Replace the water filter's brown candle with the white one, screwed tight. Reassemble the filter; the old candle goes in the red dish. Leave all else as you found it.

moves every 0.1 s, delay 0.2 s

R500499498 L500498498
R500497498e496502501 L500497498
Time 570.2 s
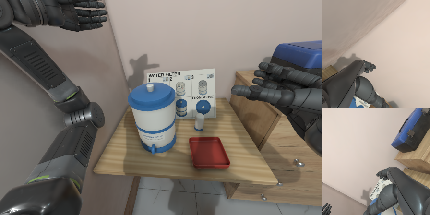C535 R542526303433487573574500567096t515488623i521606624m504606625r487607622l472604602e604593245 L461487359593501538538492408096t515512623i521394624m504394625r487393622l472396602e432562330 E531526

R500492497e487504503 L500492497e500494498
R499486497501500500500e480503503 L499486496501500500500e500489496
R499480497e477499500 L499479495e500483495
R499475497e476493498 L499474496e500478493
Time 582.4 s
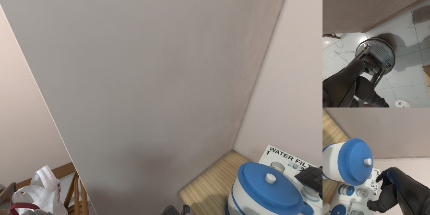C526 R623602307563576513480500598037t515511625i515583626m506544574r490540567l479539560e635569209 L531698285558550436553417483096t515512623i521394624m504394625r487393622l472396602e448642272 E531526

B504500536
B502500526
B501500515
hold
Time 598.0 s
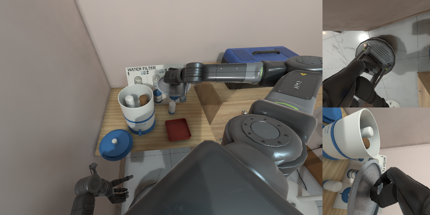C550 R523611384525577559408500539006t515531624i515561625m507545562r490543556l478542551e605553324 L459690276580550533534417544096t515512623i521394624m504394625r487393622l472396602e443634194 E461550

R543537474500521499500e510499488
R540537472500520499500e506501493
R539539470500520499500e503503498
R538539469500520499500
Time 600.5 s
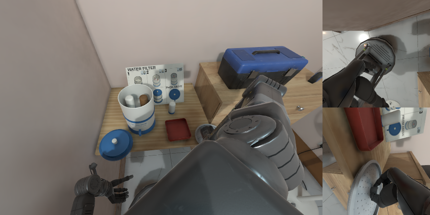C550 R580680342562577518472500596007t515531624i516561625m507545562r490543556l478542551e592575332 L459689276580550533534417544096t515512623i521394624m504394625r487393622l472396602e443634194 E461550

R499498500t500499500i500501500
Rt500499500i500501500
R499496501t500498500i500501500
R499489500t500498500i500502500
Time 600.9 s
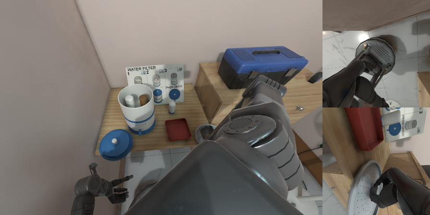C550 R580679342562577518472500596010t516529624i515563626m507545562r490543556l478542551e593575332 L459689276580550533534417544096t515512623i521394624m504394625r487393622l472396602e443634194 E461550

R499481500t500495500i500506500m500500502r500499501l500499501
R499472500t500490500i500511500m500497504r500499502l500499504
R497466501t500486500i500515500m500498507r500498506l500499503
R488459506499501502500m500499507r500499504l501499506
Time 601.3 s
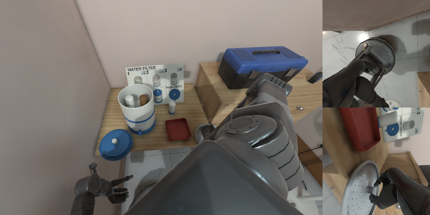C550 R580674342561577518472500596018t516524624i515569626m507544564r490542557l478541552e596571331 L459689276580550533534417544096t515512623i521394624m504394625r487393622l472396602e443634194 E461550

R476456513499503504500m499500506r500497504l501499504
R464456520499504507500m499501505r500498503l501499504
R456458524498505508500r500499503l500500502
R452460527498506509500
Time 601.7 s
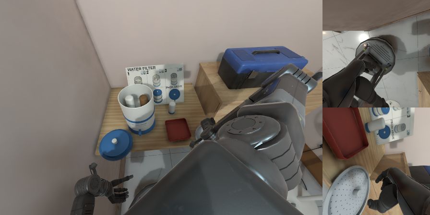C550 R572658346558580515475500597033t516513624i515580626m506543572r490539563l479539558e602561328 L459689276580550533534417544096t515512623i521394624m504394625r487393622l472396602e443634194 E461550

R451462527498506510500r500501502l500500501
R450463528498506510500
R451464527498506511500
R449464527499507511500
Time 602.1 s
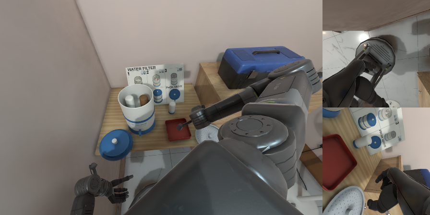C550 R555645355549587509482500598034t516513624i515580626m506544574r490540565l478539560e601558328 L459689276580550533534417544096t515512623i521394624m504394625r487393622l472396602e443634194 E461550

R449464526499508512500r500500501
R447464524499508512500e476503521
R447464522499507512500e473499522
R446465519500507512500
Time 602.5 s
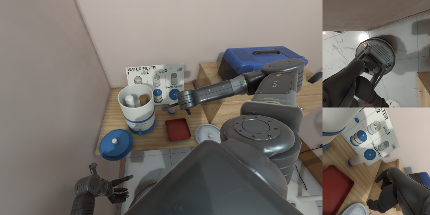C550 R533630366534594502493500600034t516513624i515580626m506544574r490540566l478539560e595560334 L459690276580550533534417544096t515512623i521394624m504394625r487393622l472396602e443634194 E461550

R445466516500507512500
R444467512500507512500
R443467510501506511500
R442469506501506510500
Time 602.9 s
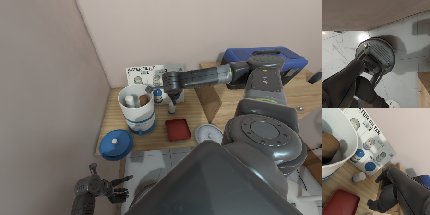C550 R514619371521598499501500600034t516513624i515580626m506544574r490540566l478539560e583560343 L459690276580550533534417544096t515512623i521394624m504394625r487393622l472396602e443634194 E461550

R441470502501506510500
R439473499501506510500e450496518
R441478499501505509500e451498514
R452492498501504507500e459502509
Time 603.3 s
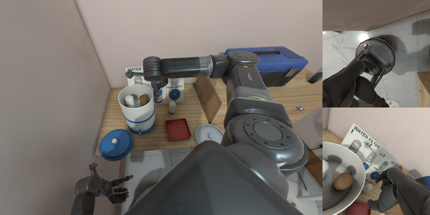C550 R490607372506600499510500600034t516513624i515580626m506544574r490540566l478539560e566560350 L459689276580550533534417544096t515512623i521394624m504394625r487393622l472396602e444634194 E461550

R465503498501503505500e470505505
R482509499
hold
hold
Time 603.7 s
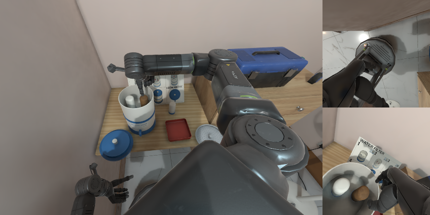C550 R478608372501600500513500599034t516513624i515580626m506544574r490540566l478539560e553561352 L460690276580550533534417544096t515512623i521394624m504394625r487393622l472396602e444634194 E461550

hold
hold
R499513499
R500526498
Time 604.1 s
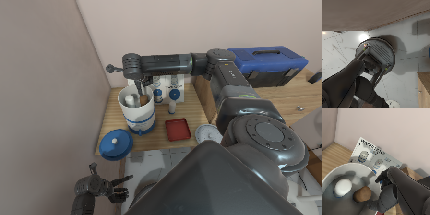C550 R478608372500600500513500599034t516513624i515580626m506544574r490540566l478539560e553561352 L459689276580550533534417544096t515512623i521394624m504394625r487393622l472396602e444634194 E461550

R500534498500499500500
R500529499
R500523499
R500517499
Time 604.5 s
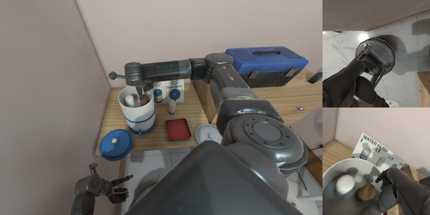C550 R478618372500600500512500599034t516513624i515580626m506544574r490540566l478539560e553566352 L459690276580550533534417544096t515512623i521394624m504394625r487393622l472396602e444634194 E461550

R499509499
hold
hold
R500499499
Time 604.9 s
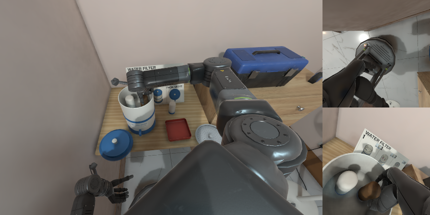C550 R478623371500600500512500599034t516513624i515580626m506544574r490540566l478539560e553568351 L459690276580550533534417544096t515512623i521394624m504394625r487393622l472396602e444634194 E461550

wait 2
Rt500503500i500497500
Rt500505500i500495500
hold
Rt499504500i499495500
Rt499504500i499500500
Ri500495499
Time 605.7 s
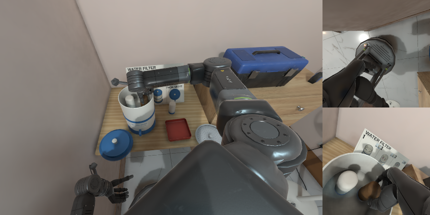C550 R478623372500600500512500599027t515518625i515576625m506544574r490540566l478539560e553568351 L459690276580550533534417544096t515512623i521394624m504394625r487393622l472396602e444634194 E461550

Rt501514498i502484497m500500498r500500498l500500498
Rt502524494i503475493m500500497r500500497l501500497
Rt502526493i503473493m500500497r500500497
Rt502527492i503472492m500500497r500500497l501501497
Rt502527493m500500497r500500497
Rm500500497r500500497l500500498
Rm500500497r500500497l500500498
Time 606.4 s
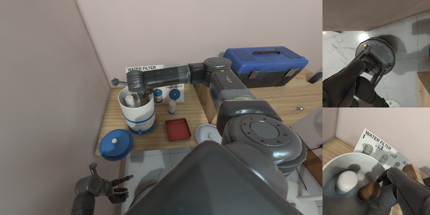C550 R478623371500600500512500599025t515519624i514575625m506544570r490540562l479540556e553568351 L459690276580550533534417544096t515512623i521394624m504394625r487393622l472396602e444634194 E461550

hold
Rm500500497r500501497l500501498
hold
Rm500500497l500501498
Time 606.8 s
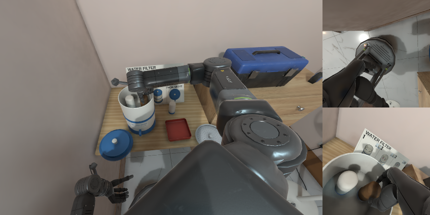C550 R478623371500600500512500599025t515519624i514574625m506544565r490540558l479540553e553568351 L459690276580550533534417544096t515512623i521394624m504394625r487393622l472396602e444634194 E461550

R500498498m500501498r499501499
hold
hold
R500498499500479500500t502527493r500502499l500501499
R500498499500458500500e538489494
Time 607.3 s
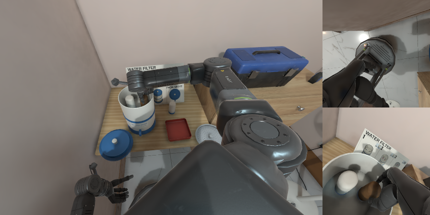C550 R478623371500600500512500599025t515519624i514575625m506545563r490541557l478541551e554568351 L460690276580550533534417544096t515512623i521394624m504394625r487393622l472396602e444634194 E461550

R500498498500442500500
R499498498500441501500t496527492i505472492
R498498497499442501500e537487489
R499499497499446500500t495525493e524480493
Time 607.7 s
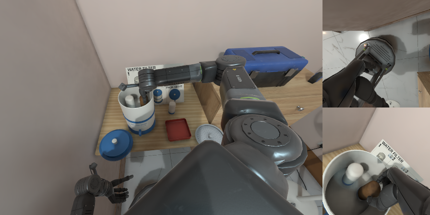C550 R478623372501600500453501588025t519521624i514575625m506545563r490543556l478542551e567564348 L459690276580550533534417544096t515512623i521394624m504394625r487393622l472396602e443634194 E461550

R499498496499451500500e513476497
R500498497499456501500e506480499
R501498497499460501500t504524493
R501498498499461501500
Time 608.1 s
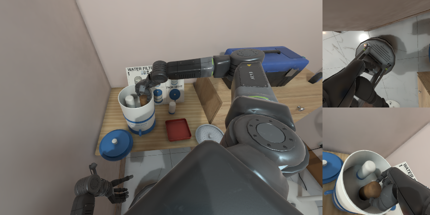C550 R478623371501600500407501537024t511521624i515576625m506545563r490543556l478542551e574557346 L459690276580550533534417544096t515512623i521394624m504394625r487393622l472396602e444634194 E461550

R501498497500461500500
R501498497499461500500e487503505
R501498496499457499500
R501498496499450499500
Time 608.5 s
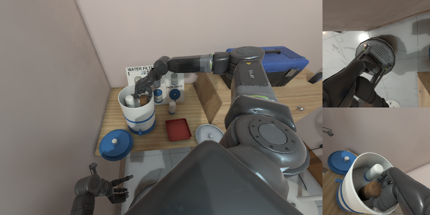C550 R478623372500600501400500494024t512521624i515576625m506545563r490543556l478542551e572557347 L459689276580550533534417544096t515512623i521394624m504394625r487393622l472396602e444634194 E461550

R501498496499445499500t505525493i504471492
R502498496499442499500e449509511
R502498496499440499500e441504510
R502498496499439499500e438501506
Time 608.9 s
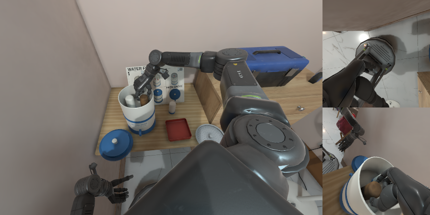C550 R477623372499600501425500434025t512521624i515576625m506545563r490543556l478542551e558561351 L460689276580550533534417544096t515512623i521394624m504394625r487393622l472396602e444634194 E461550

R502498497499440498500e437501502
R503498497499440498500t507525493
R503498497500440498500
R504498497500440498500e453494494
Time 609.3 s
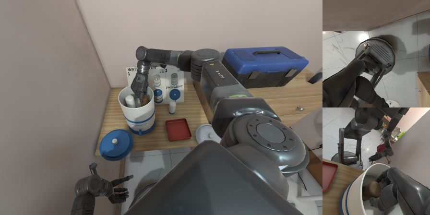C550 R477623371498600500501500400025t513520624i515575625m506545563r490543556l478542551e537561352 L460689276580550533534417544096t515512623i521394624m504394625r487393622l472396602e444634194 E461550

R504498498501440498500
R504498499501440498500t505528493
R504498499500452498500
R504498500500472498500
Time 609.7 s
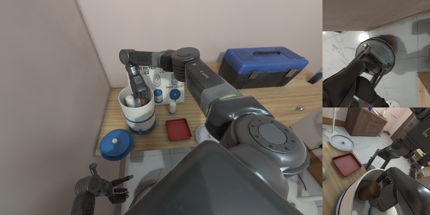C550 R477623371498600500563501422026t514519624i515574625m506545563r490543556l478542551e523559350 L460690276580550533533417544096t515512623i521394624m504394625r487393622l472396602e445634194 E461550

hold
hold
hold
Rt503515497i501487497
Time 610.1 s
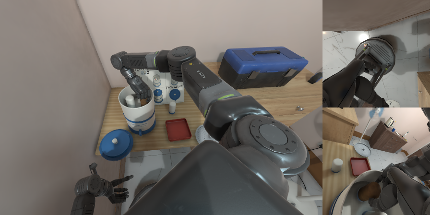C550 R477623371499600499580500441026t514518624i515574625m506545563r490543556l478542551e521559350 L460690276580550533533417544096t515512623i521394624m504394625r487393622l472396602e444634194 E461550

R503498500501503498500t501500500i500499500
R503498500501510498500t500499500i500501500
R503498500500520499500t501499500i501501500
R503498499500537500500t501499500i501502500e510504503
R502499499500552500500t501498500i500503500
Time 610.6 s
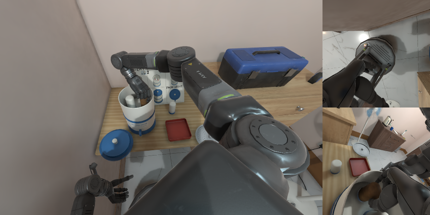C550 R478623371500600500570500429030t513515624i515576625m506545563r490543556l478542551e521559350 L460690276580550533534417544096t515512623i521394624m504394625r487393622l472396602e444634194 E461550

R501499499500562499500t501496500i499504500m500499504r500499504l500498503
R501499499500565500500t501497500m500498507l500499503e544505507
R501498498500565500500t501499500m500498507r500498507l501498506
R501498498500565500500m500500506l501499503
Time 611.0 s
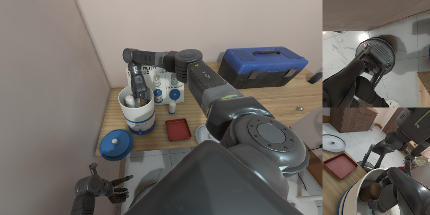C550 R478623372500600500511500401034t514512624i515579625m506543567r490542559l478541553e531562352 L460690276580550533534417544096t515512623i521394624m504394625r487393622l472396602e444634194 E461550

R501498497499565500500t500501500m500501504r500501503l500500502e565498499
R500498498500564501500t500501500m500501503r500500502l500500502
R500498497500563501500r500500502
R499498497500562501500m500500501r500499502e554490488
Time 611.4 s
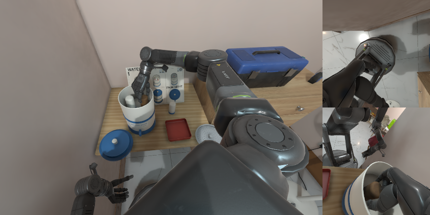C550 R478623372501600501427501432034t515513624i515580625m506544573r490541564l478540557e554561352 L459689276580550533534417544096t515512623i521394624m504394625r487393622l472396602e444634194 E461550

R500498498500555501500l500500501e542483489
R499498498500548501500
R500500498500543500500
R500499498500540500500l501500501
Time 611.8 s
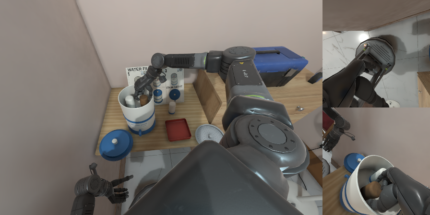C550 R478622372501600500401501486032t514515624i515580625m506544574r490541566l478540558e570555349 L459689276580550533534417544096t515512623i521394624m504394625r487393622l472396602e444634194 E461550

R500499498500537500500e508488497
R500499498500536501500t501498500l501499501
R499499498501536500500
R499500498501540500500
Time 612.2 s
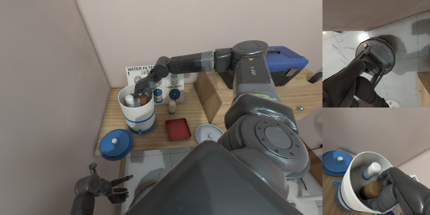C550 R478623371501600499406501535033t515514624i515581625m506544574r490540566l479540559e573552347 L459690276580550533534417544096t515512623i521394624m504394625r487393622l472396602e444634194 E461550

R499499499501544500500i501498500
R499499500501549500500t500501500e479503508
R499498500501555500500
R498499499500560500500i500498500e454501513
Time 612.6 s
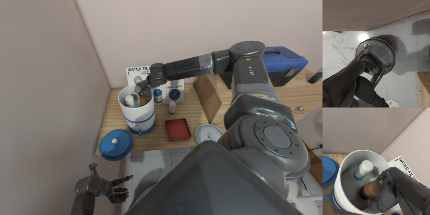C550 R478623371500600500438501578034t515513624i515581625m506544574r490540566l479539560e569554349 L459690276580550533534417544096t515512623i521394624m504394625r487393622l472396602e444634194 E461550

R498499499500564500500
R499499500500565499500
R499499499500565499500i500501500e442508505
R500499499500565498500 Le500500500
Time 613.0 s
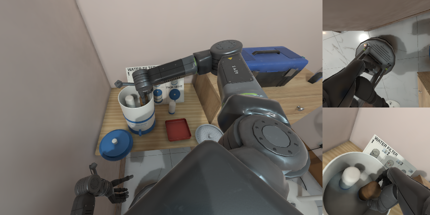C550 R478623372499600500522501598032t515514624i515579625m506544574r490540566l479539560e552555353 L459690276580550533534417544096t515512623i521394624m504394625r487393622l472396602e444634194 E461550

R499499498500564498500e446501499
R500501497499565499500e448489497
R499498498500565499500e453475494
R500497499500557499500e461476493 Le500496501
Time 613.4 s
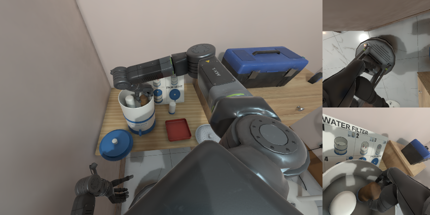C550 R478623371500600500581500559033t515514624i515580625m506544574r490540566l479539560e533555352 L460689276580550533534417544096t515512623i521394624m504394625r487393622l472396602e444634194 E461550

R499497499500535500500
hold
hold
R501498499
